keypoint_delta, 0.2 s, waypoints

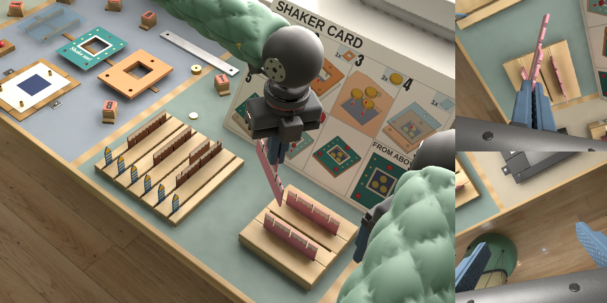R 238 621 364, 0 100 0, 61 0 -79, 110. L 116 719 666, -1 100 0, 96 0 27, 3. Camera 903, 4 73 68, 100 -5 0

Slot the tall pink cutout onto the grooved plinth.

R500500500500500501500500501 L518500486496499502507500500
